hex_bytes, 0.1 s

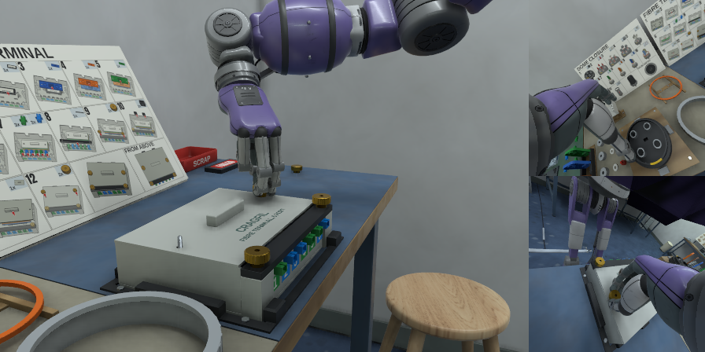R -6 173 619, 0 100 1, 29 1 -96, 13, tips 15 32 124, 25 60 125, 6 60 124, -10 40 61. L -212 -10 151, 0 100 0, 91 0 -42, 96, tips 15 12 123, 21 -106 124, 4 -106 125, -13 -107 122. Base. Camera 245, 0 25 97, 100 1 0

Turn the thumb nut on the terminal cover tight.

7FE7FA7FB7FA7FA9F6FFE8008008008008008008008008008008077F4800800800800800800000800800800800800800800800800800800800800800800
